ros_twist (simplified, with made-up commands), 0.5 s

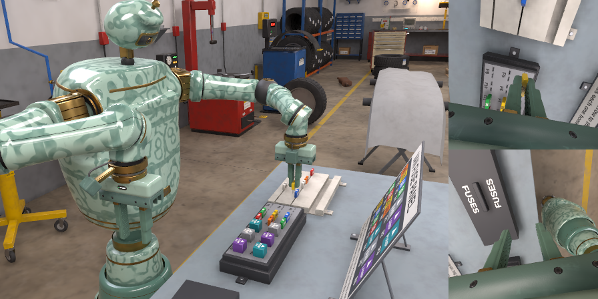R 355 -383 222, -1 0 -100, -100 -7 1, 40. L 499 177 127, 0 1 -100, 100 1 0, 7. Base. Camera 819 -911 618, -43 84 -32, 90 45 -3

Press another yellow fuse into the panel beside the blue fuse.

right_twist: {linear: {x: 0.000, y: 0.000, z: 0.000}, angular: {x: 0.00, y: 0.00, z: 0.00}}
right_gripper: {position: 0.040}
left_twist: {linear: {x: 0.016, y: -0.101, z: -0.075}, angular: {x: 0.00, y: 0.00, z: 0.00}}
left_gripper: {position: 0.000}
cmd_vel: {linear: {x: 0.000, y: 0.000}, angular: {z: 0.000}}
